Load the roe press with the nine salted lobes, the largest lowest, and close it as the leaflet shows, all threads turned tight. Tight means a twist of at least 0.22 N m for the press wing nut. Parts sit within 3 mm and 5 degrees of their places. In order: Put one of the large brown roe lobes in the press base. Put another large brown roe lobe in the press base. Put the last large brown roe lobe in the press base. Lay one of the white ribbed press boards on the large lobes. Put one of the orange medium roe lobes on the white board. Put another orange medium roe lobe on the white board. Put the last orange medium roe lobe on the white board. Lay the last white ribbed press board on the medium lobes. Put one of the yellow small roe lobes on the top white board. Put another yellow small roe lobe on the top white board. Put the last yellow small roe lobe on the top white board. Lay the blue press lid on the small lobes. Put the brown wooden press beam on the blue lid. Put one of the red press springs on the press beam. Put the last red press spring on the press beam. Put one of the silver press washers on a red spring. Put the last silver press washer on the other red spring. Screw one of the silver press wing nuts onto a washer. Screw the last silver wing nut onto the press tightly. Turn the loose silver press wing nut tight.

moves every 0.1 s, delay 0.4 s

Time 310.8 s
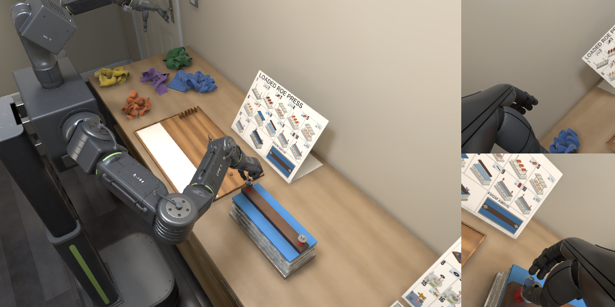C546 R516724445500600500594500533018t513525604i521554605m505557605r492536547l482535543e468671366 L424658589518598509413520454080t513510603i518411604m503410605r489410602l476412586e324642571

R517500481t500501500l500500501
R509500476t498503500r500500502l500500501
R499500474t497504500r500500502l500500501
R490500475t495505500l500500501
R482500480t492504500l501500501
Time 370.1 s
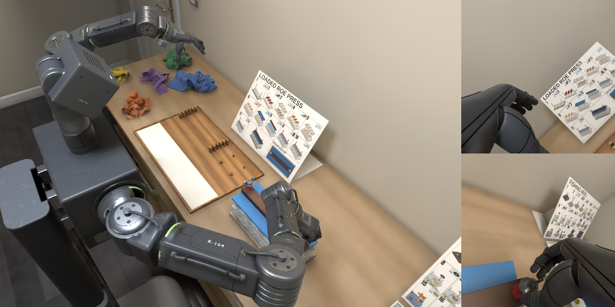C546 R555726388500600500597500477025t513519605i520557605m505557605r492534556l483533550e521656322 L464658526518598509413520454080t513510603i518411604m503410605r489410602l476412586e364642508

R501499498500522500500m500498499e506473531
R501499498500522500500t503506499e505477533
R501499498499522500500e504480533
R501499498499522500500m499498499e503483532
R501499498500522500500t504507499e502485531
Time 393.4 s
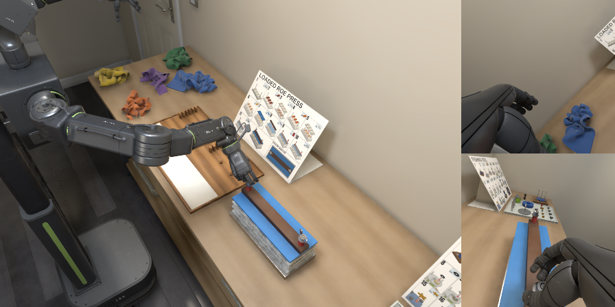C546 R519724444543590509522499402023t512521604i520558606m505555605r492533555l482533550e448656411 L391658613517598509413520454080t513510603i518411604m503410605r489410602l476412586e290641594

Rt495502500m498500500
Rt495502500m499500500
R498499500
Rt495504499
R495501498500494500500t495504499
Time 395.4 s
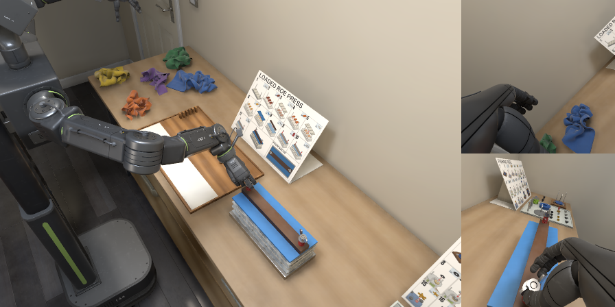C546 R516725441538591519543500410024t512521604i520558606m505559605r492533555l482533550e444654402 L391658613517598509413520454080t513510603i518411604m503410605r489410602l476412586e290641594

Rt501500500
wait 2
R499490500
R499481500m499496499
R499470500t500501500e496488494
R498464499m500497498
R498465499m500499499
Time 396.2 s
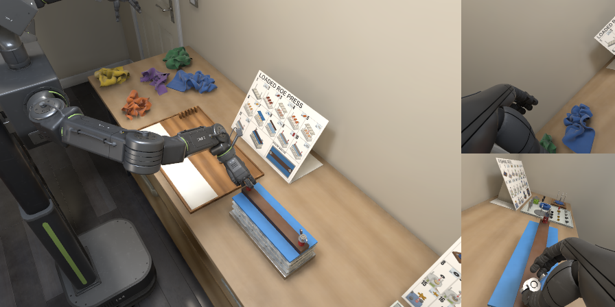C546 R516725441538591519543500410025t513521604i520558606m506559606r492533555l482533550e445654403 L391658613517598509413520454080t513510603i518411604m503410605r489410602l476412586e290641594

R499471499m500502500
R500482499m500503501
hold
hold
R499499500
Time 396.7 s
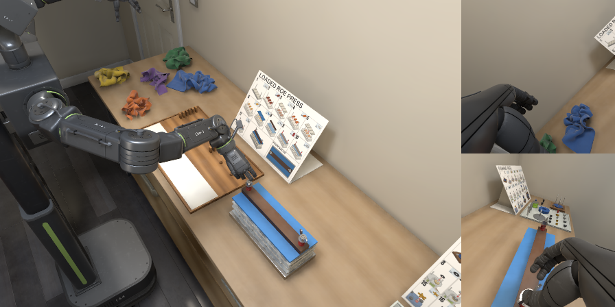C546 R516715441538591519543500410022t513521604i520558606m505555604r492533555l482533550e443650400 L390658613518598509413520454080t513510603i518411604m503410605r489410602l476412586e290641594

hold
hold
B501497500
B504488500
B508475500
B512462500
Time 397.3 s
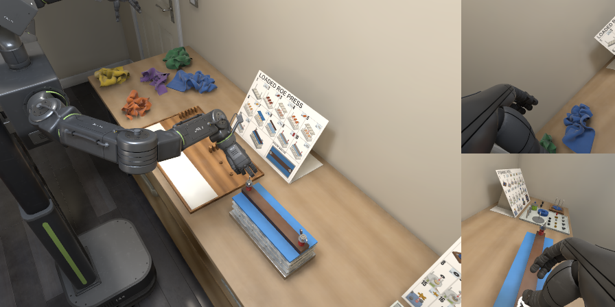C546 R516711441538591519543500410024t513521604i520558606m505558605r492533555l482533550e442649399 L391658613517598509413520454080t513510603i518411604m503410605r489410602l476412586e290641594

B515451500
B518443499
B519440499
B519441499
B517445500
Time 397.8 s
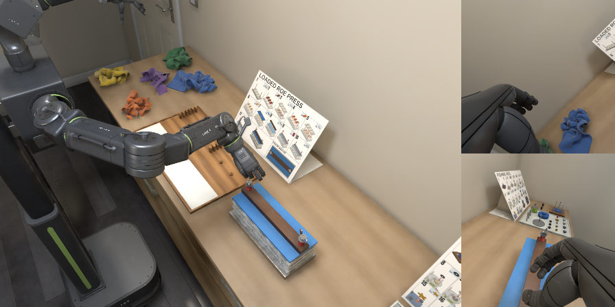C546 R525710435538591518543500410024t513521604i520558606m505558605r492533555l482533550e450649393 L399658606518598509413520454080t513510603i518411604m503410605r489410602l476412586e298640589

B515452500
B512462500
B508474499
B503488499
hold
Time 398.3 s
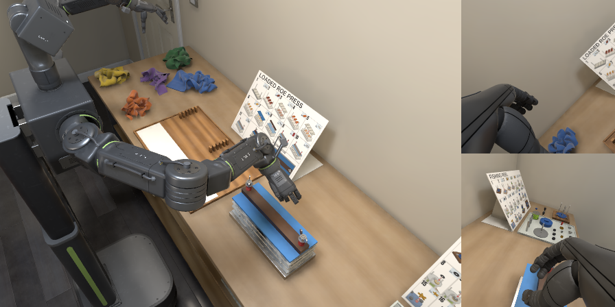C546 R550711414538591519543501410024t513521604i520558606m505558605r492533555l482533550e474649374 L425658585517598509413519454080t513510603i518411604m503410605r489410602l476412586e322641569

hold
hold
hold
R502502497500500500500
hold
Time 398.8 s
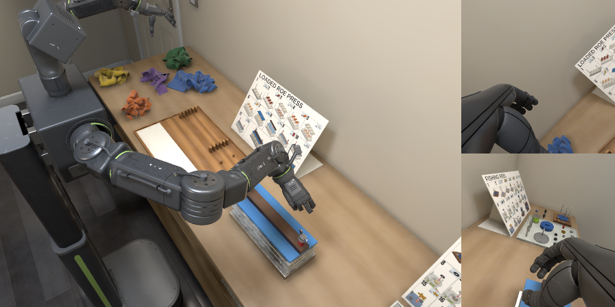C546 R557711407538591518543500410024t513521604i520558606m505558605r492533555l482533550e483649366 L432658579517598509413520454080t513510603i518411604m503410605r489410602l476412586e331641561

hold
hold
hold
hold
hold
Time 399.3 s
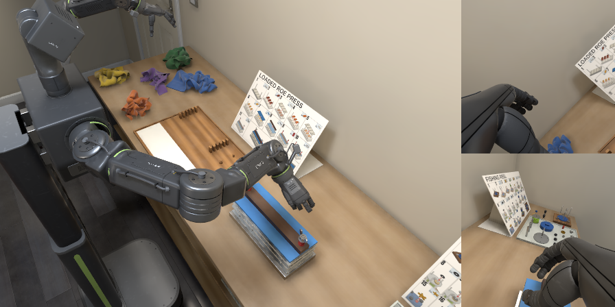C546 R557711408538591518543500410024t513521604i520558606m505558605r492533555l482533550e483649366 L432658580517598509413519454080t513510603i518411604m503410605r489410602l476412586e331641562

R500500499
hold
R499492499500499500500
R499479500499497500500
R500466503498490501500
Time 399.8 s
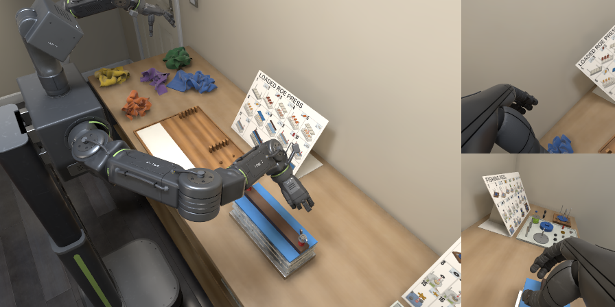C546 R556711408538591518543500410024t513521604i520558606m505558605r492533555l482533550e483649366 L432658580518598509413520454080t513510603i518411604m503410605r489410602l476412586e331641562

R503459510496480503500
R505461517494471506500
R506469523493465509500
R505478526493463511500e501489505
R504485526495462511500e502490506
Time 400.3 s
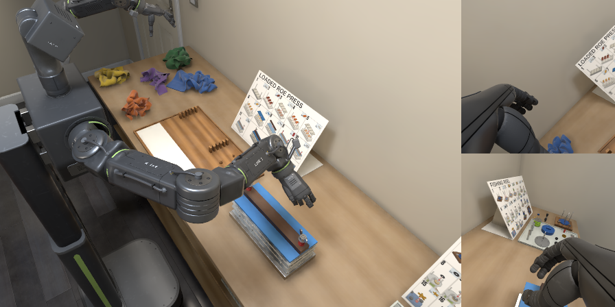C546 R557704408537591519548499412024t513521604i520558606m505558605r492533555l482533550e482648364 L432658580518598509413520454080t513510603i518411604m503410605r489410602l476412586e331641562

R501491526497461511500
R499495524499460510500
R496498522500460509500
R494500520502460507500
R493501519504460506500
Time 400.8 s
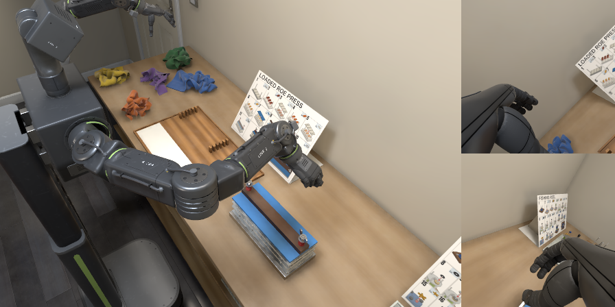C546 R558694418514596523583502444024t513521604i520558606m505558605r492533555l482533550e481644364 L432658580518598509413520454080t513510603i518411604m503410605r489410602l476412586e331641562

R491502518505460505500
R489504517506460504500
R487505516507460503500
R486505515508460502500
R485506514509460500500e505509507
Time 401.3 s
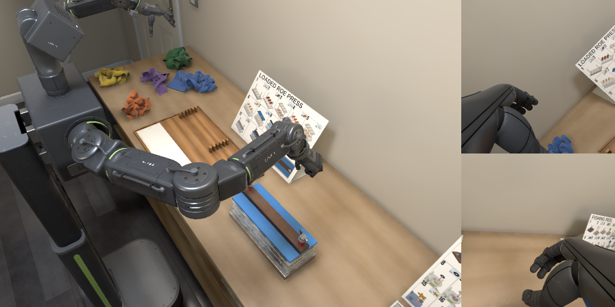C546 R556694427489596524599513495024t513521604i520558606m505558605r492533555l482533550e482644365 L432658580518598509413520454080t513510603i518411604m503410605r489410602l476412586e331641562

R483506514509460499500
R481507513509460498500
R479508512509460496500
R478509511509460495500
R477509510508460494500
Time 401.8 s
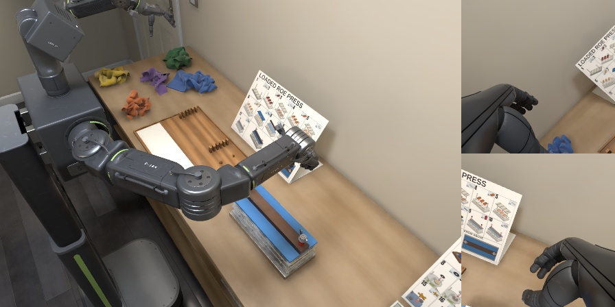C546 R551696433472594522586514549024t513521604i520558606m505558605r492533555l482533550e483648366 L432658580518598509413520454080t513510603i518411604m503410605r489410602l476412586e331641562

R475509509508460492500
R473510508507461491500
R471511507507461490500e504508507
R469513506506462488500e503505505
R467514505505462487500
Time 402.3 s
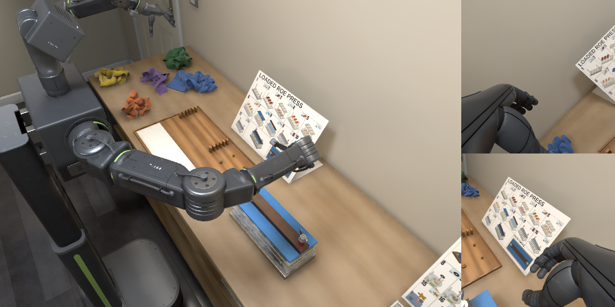C546 R543699438468593515548502588024t513521604i520558606m505558605r492533555l482533550e485653369 L432658580518598509413520454080t513510603i518411604m503410605r489410602l476412586e331641562

R464517504503462486500
R462519503502462484500
R462524501501463484500
R463529500500464484500
R467533499499467486500
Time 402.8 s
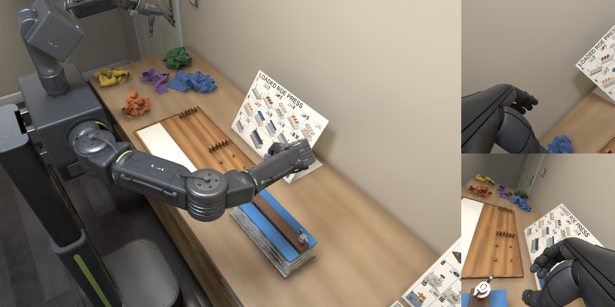C546 R531704441477597508496491599024t513521604i520558606m505558605r492533555l482533550e486656371 L432658580518598509413520454080t513510603i518411604m503410605r489410602l476412586e331641562

R475534499499473490500
R485532499499481494500
R492529499499489497500
R497523499e502505506
hold
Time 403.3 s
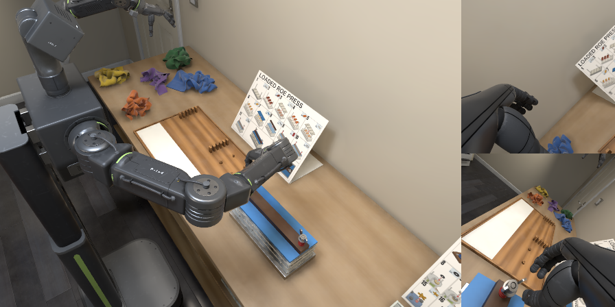C546 R518715441496600501448497585024t513521604i520558606m505558605r492533555l482533550e485659369 L431658580518598509413520454080t513510603i518411604m503410605r489410602l476412586e331641562

R499506499
hold
hold
hold
R499499500500508500500
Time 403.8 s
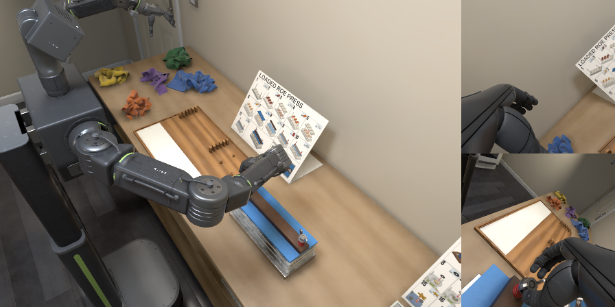C546 R516725441500600500437500578024t513521604i520558606m505558605r492533555l482533550e485662371 L432658580517598509413520454080t513510603i518411604m503410605r489410602l476412586e331641562

R499499499500515500500
R499499499500522500500
R499499499500524500500
R498499500500525500500
R499499500501525500500m500499500
R499499500501525500500t501500500m500498500
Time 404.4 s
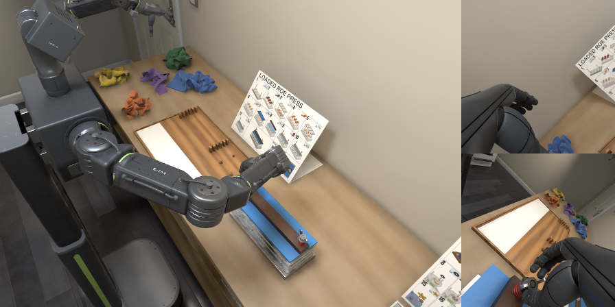C546 R516726441499600500442500581024t513521604i520558606m505558605r492533555l482533550e485662370 L432658580518598509413520454080t513510603i518411604m503410605r489410602l476412586e331641562

R500500500501525500500
R500500500500525500500m499497499
R500500500500525500500t503501500e494493490
R500500500500526500500t505502500m498496499
R501500499500525500500t508503500
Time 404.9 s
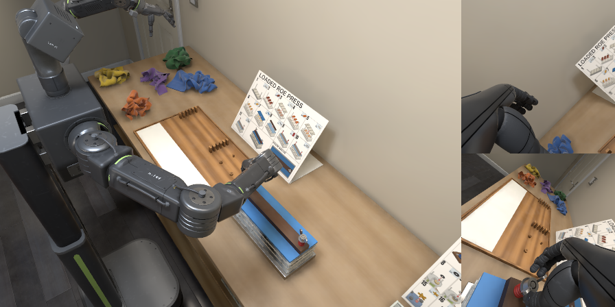C546 R515725441499600500472500596026t511520604i520558606m506559606r492533555l482533550e481661363 L431658580518598509413520454080t513510603i518411604m503410605r489410602l476412586e331641562

R501500499500496500500t511504501m498495499
Rt515504501m497494499
Rt517504501
Rt517505500m497494498
Rt516506499m497493498
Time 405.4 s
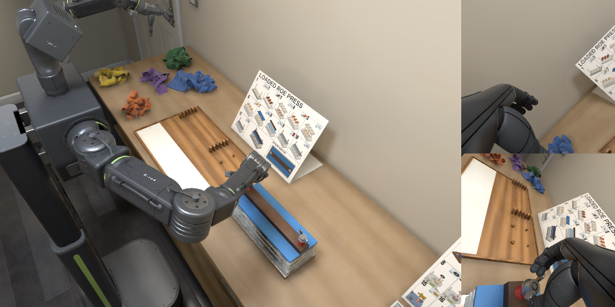C546 R515725441499600500505500600027t503519604i520558606m508560606r492533555l482533550e478659359 L431658580518598509413520454080t513510603i518411604m503410605r489410602l476412586e331640562

R500500499500499500500t517506499
R500500499500493499500t517507499m496493498
R500500498500486499500t518507498m496492497
R500500498500480499500t519508498
R500500498500477499500m497492497
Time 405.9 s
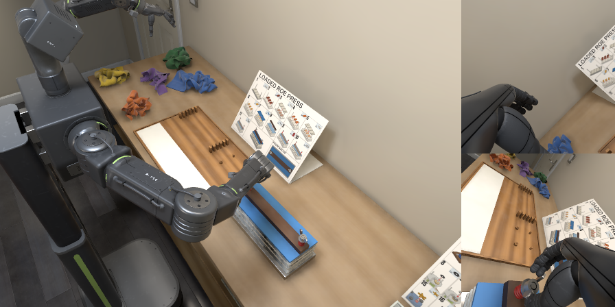C546 R515725441499600500494500600027t507519605i520558606m507559606r492533555l482533550e479660360 L431658580518598509413520454080t513510603i518411604m503410605r489410602l476412586e331640562

R500499498500477500500t517508498
R499499499501478500500t515508498m498492497
R499499498501485500500
R498499499t512508498
R498499499500498500500t510508498
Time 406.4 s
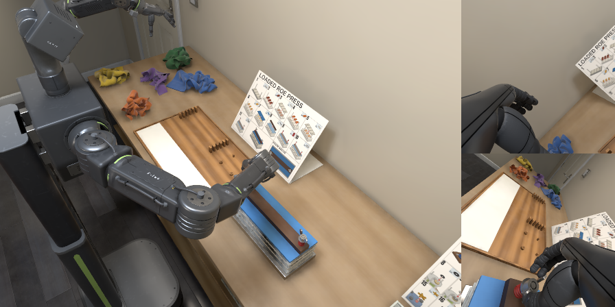C546 R515726441500600500474500596026t512519604i520558606m505559605r492533555l482533550e481661363 L432658580518598509413520454080t513510603i518411604m503410605r489410602l476412586e331641562

Rt508507498
Rt507507498m500493498
Rm501493498
Rt506506498i500501500
R498491499t505500499i500506500m501500498
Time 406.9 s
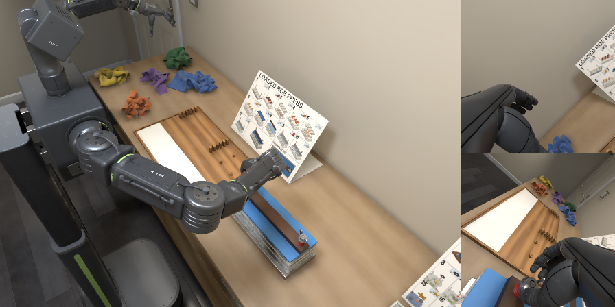C546 R516726441500600500454500589024t517521604i520558606m503558605r492533555l482533550e483662366 L432658580517598509413520454080t513510603i518411604m503410605r489410602l476412586e331641562

R498479498t505492500i500512500m500508499
R491466494t504484500i500516500m501516500
R481457488t502478499i500517499m501523500
R469456481t495478499i500517499m501522500
R460459474t492483499i500514499m501517501
R459466473
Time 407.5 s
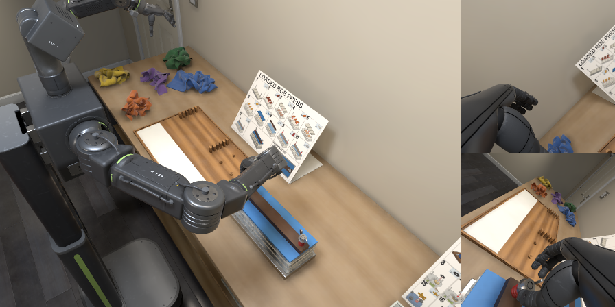C546 R515722441500600500454500589036t520516604i520567606m504562604r492533555l482533550e483661366 L432658580517598509413520454080t513510603i518411604m503410605r489410602l476412586e331641562

R464473476t496497499
R475481484
R486489491
hold
hold
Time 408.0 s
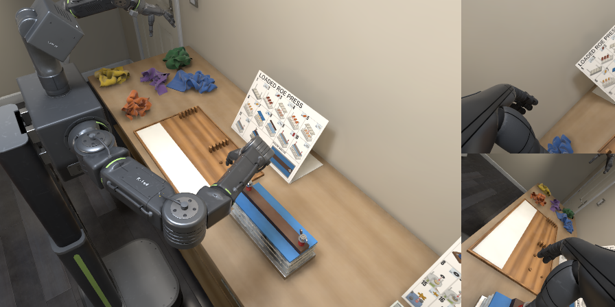C546 R503707433501600500455500589081t514489603i520589604m506590606r492533555l482533550e475657354 L431658580518598509413520454080t513510603i518411604m503410605r489410602l476412586e331641562

hold
hold
hold
hold
hold
